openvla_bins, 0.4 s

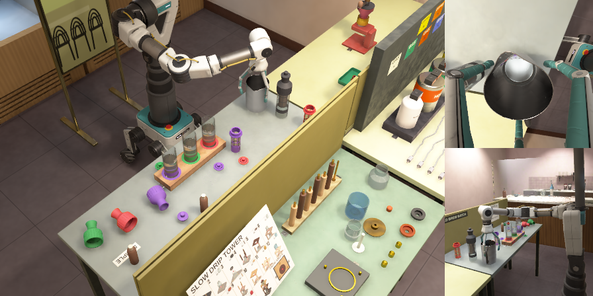R 163 -264 2235, 1 69 73, -51 -62 60, 126, tips 0 -70 200, 60 35 199, -59 35 200. Base. Camera 1546, -1 -68 -73

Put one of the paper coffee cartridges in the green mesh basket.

127 90 88 128 128 128 184 128 128 128 128 128 128 128 128 128 128 128 128
